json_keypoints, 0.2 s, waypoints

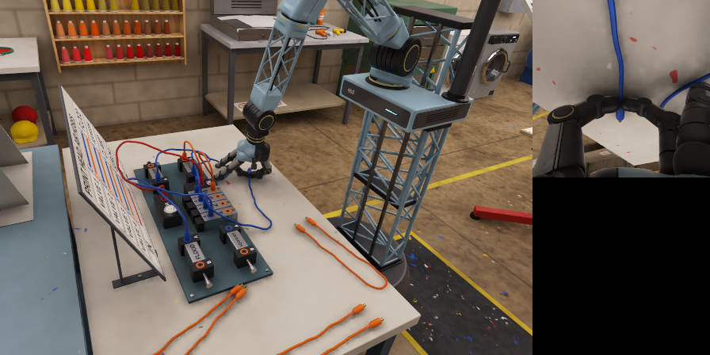R 585 -75 5, -5 -23 -97, 87 -48 7, 0, tips 0 -13 157, 30 117 164, 0 8 160, -30 117 164. Base. Camera 1156 931 746, -46 -71 -54, -87 49 8
{"arm": {"points": [591.2, -48.2, 121.7, 576.4, -70.6, 4.3, 593.9, -80.2, 5.7], "thumb": [0.0, -13.2, 157.3], "index": [30.3, 116.7, 163.8], "middle": [0.0, 8.5, 159.5], "ring": [-30.3, 116.8, 163.9]}, "base": [0.0, 0.0, 0.000]}

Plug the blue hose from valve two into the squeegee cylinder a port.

{"arm": {"points": [591.4, -48.9, 131.7, 576.1, -71.2, 14.4, 593.9, -81.0, 15.7], "thumb": [0.0, -2.6, 151.1], "index": [30.3, 110.3, 168.7], "middle": [0.0, -8.1, 148.6], "ring": [-30.3, 109.5, 169.1]}}
